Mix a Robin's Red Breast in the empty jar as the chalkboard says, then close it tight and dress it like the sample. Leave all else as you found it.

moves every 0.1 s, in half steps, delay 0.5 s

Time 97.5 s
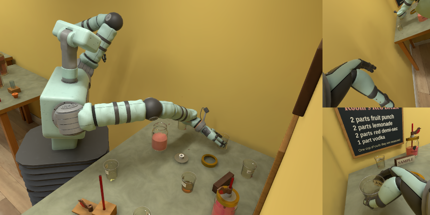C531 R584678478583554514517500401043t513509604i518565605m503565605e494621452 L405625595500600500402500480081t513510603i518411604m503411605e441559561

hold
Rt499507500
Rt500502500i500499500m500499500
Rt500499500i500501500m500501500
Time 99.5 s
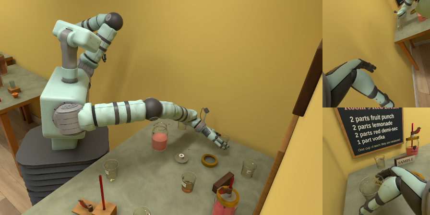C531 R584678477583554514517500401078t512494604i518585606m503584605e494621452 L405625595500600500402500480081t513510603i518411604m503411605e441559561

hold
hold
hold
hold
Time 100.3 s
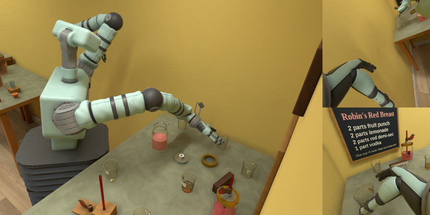C531 R576670476583554514517500401078t513494605i518585606m503584605e494608448 L405625595500600500402500480081t513510603i518411604m503411605e441559561

hold
R483470490499504514500t500505500i500496500m500494500
R463444482500510530500t500511500i500490500m500489500
R435440471501512546500t500511500i500490500m500488500
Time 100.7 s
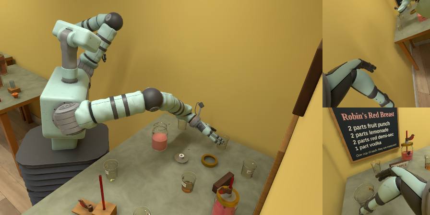C531 R576670476583554514517500401078t513494605i518585606m503584605e494608448 L405625595500600500402500480081t513510603i518411604m503411605e441559561

R412450461502514557500t500510499i500491499m500495500
R399466454502516564500t500503500i500497500m500496500
R397484450502514567500t500503500i500497500e487460448
R401504448501512566500t500503500m500497500e493480450
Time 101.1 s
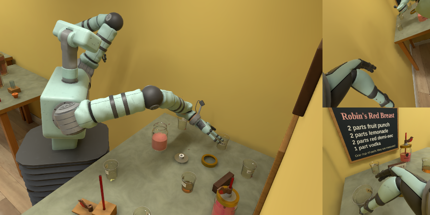C531 R572665475577563511513501401069t513498605i518580606m503579605e493601445 L405625595500600500402500480081t513510603i518411604m503411605e441559561

R407522447499510564500t500501500m500499500
R424540455497508558500t500502500m500499500
R444552465493506545500t500499500
R466536479494502528500
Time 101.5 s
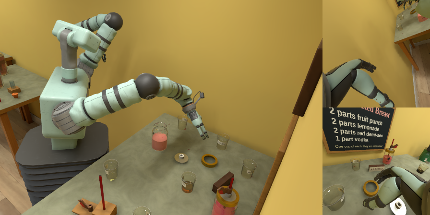C531 R551658465544590506501506400053t513506605i518573606m503572605e490587434 L404625595500600500402500480081t513510603i518411604m503411605e441559561

R486512492498500513500
hold
R497498498
hold
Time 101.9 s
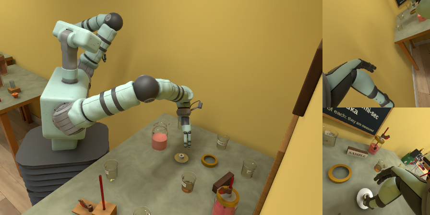C531 R534667455505600502494502400050t513508605i518571606m503571605e491589429 L405625594500600500402500480081t513510603i518411604m503411605e441560561

hold
hold
hold
R498498499
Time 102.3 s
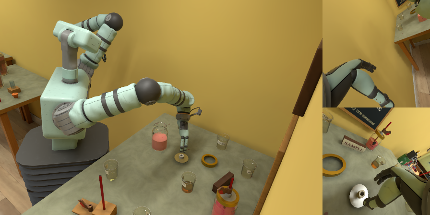C531 R532669455499600500494500400050t513508605i518571606m503570605e491590429 L405625595500600500402500480081t513510603i518411604m503411605e441560561

hold
R498498499
hold
hold
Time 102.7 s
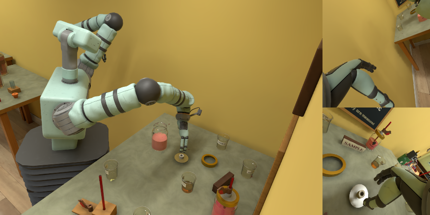C531 R532669455499600500494500400050t513508605i518571606m503570605e491590429 L405625595500600500402500480081t513510603i518411604m503411605e441560561

R497520498t500505500i500496500m500495500
R497542498
R497550498i500496500m500495500
R498548499t500504500i500495500m500496500
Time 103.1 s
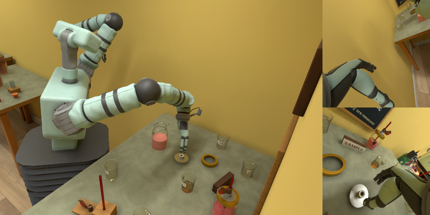C531 R532669455499600500494500400050t513508605i518571606m503570605e491590429 L405625595500600500402500480081t513510603i518411604m503411605e441560561

R498540499i500498500m500499500
R496528499t500507499i500495499m500497499
R496514499t500500499i500498500m500499500
Rt500504500i500496500m500498500
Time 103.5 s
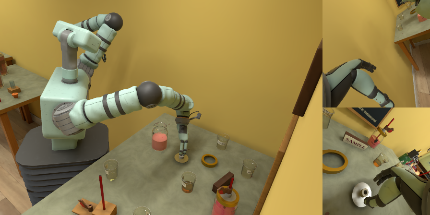C531 R532677454499600500494500400042t513512605i518568606m503566605e493595430 L405625595500600500402500480081t513510603i518411604m503411605e441560561

Rt500498500i500501500m500501500
Ri500501500
Rt500501500i500496500m500497500
Rt500508500i500490500m500491500
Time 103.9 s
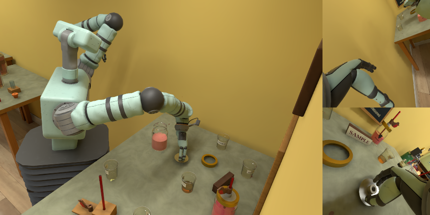C531 R532684455499600500494500400034t513517604i518563605m503563605e495599430 L405625595500600500402500480081t513510603i518411604m503411605e441560561

Rt500512500i500488500m500488500
Rt500511500m500488500
Rt500509500i500494500m500495500
Rt500499500i500498499m501500500
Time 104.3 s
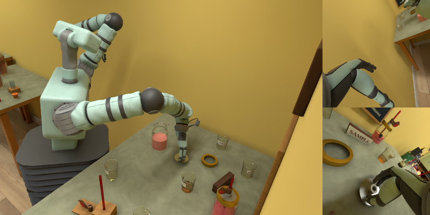C531 R532684455499600500494500400035t513515604i518563605m503563605e495600430 L405625595500600500402500480081t513510603i518411604m503411605e441560561

Rt500503498i499495498m500500499
Rt501508497i499493497m500498498
hold
Rt501507499i500495499m500499500
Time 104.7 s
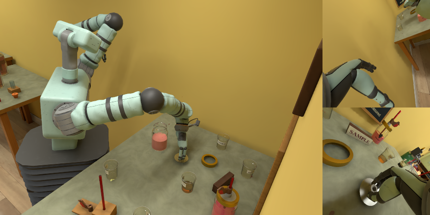C531 R532684455499600500494500400016t513524605i518553606m503552606e495599430 L405625595500600500402500480081t513510603i518411604m503411605e441560561

Rt501507498
hold
hold
R498476499
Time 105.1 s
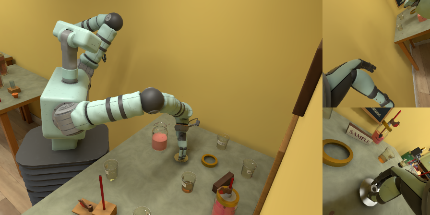C531 R532684455499600500494500400016t513524604i518552605m503552604e495600430 L405625595500600500402500480081t513510603i518411604m503411605e441560561

R498450503
R491426516500502500500
R485410529
R479404542i499494498m500498499
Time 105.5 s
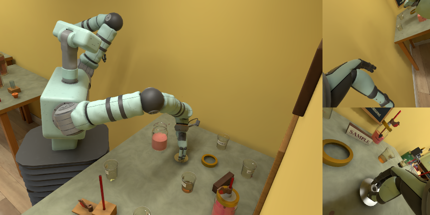C531 R532684455499600500494500400016t513524604i518552606m503553605e495600430 L405625595500600500402500480081t513510603i518411604m503411605e441560561

R473404549499502502500t501507499i499493498m500497499
R462408554t501508498
R449418554500502500500t501509498i500492498
R430440550500504500500t501511498m501497499
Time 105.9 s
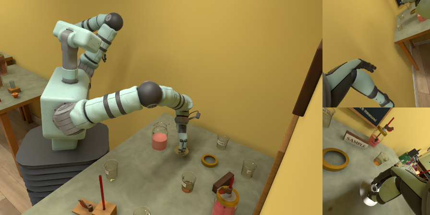C531 R531670458499600500493500400016t513524604i518552606m503553605e491590431 L405625594500600500402500480081t513510603i518411604m503411605e441560561

R417466540
R426502524t501511497
R445532506500502500500
R468530499
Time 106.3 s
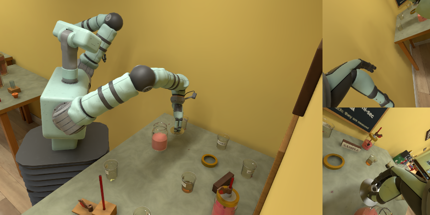C531 R522650470499600500492500400015t513524604i518552606m503552605e484579438 L405625595500600500402500480081t513510603i518411604m503411605e441560561

R487512498500502503500
hold
hold
hold
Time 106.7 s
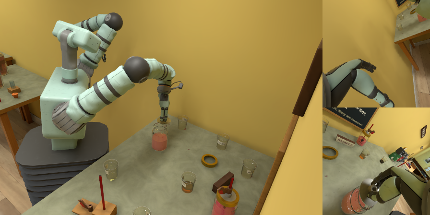C531 R507650476500600500490500400015t513525604i519552606m504552605e482576439 L404625595500600500402500480081t513510603i518411604m503411605e441560561

R498500496501500498500
R498504496501500496500
R497506498499500494500
R497506498
